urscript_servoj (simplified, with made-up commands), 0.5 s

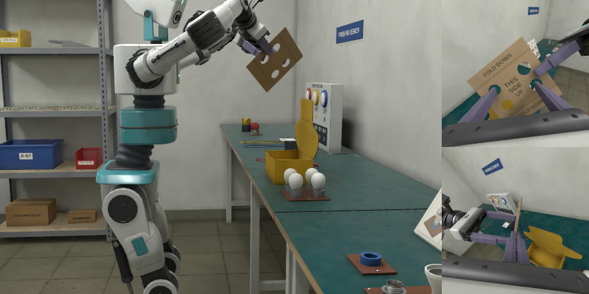R joints 117 50 -80 116 -79 51 57, 465 -17 478, 49 71 -50, 51 -70 -50, 1. L joints 113 55 -83 116 -79 48 20, 495 54 448, 51 -70 -50, -77 -63 9, 106. Torso joints 379. Base. Camera 215 -1750 393, 5 99 -15, 100 -5 0
right: servoj([2.0467, 0.8679, -1.4021, 2.0300, -1.3804, 0.8940, 0.9958])
right: rq_move(253)
left: servoj([1.9781, 0.9654, -1.4535, 2.0190, -1.3706, 0.8361, 0.3500])
left: rq_move(44)
set_torso([0.379])
set_base([0.000, 0.000, 0.0000])

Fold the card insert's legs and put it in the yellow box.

right: servoj([2.0471, 0.8674, -1.4020, 2.0304, -1.3808, 0.8937, 0.9966])
right: rq_move(255)
left: servoj([1.9571, 1.0003, -1.3799, 2.0256, -1.3092, 0.8492, 0.0048])
left: rq_move(24)
set_base([0.000, 0.000, 0.0001])
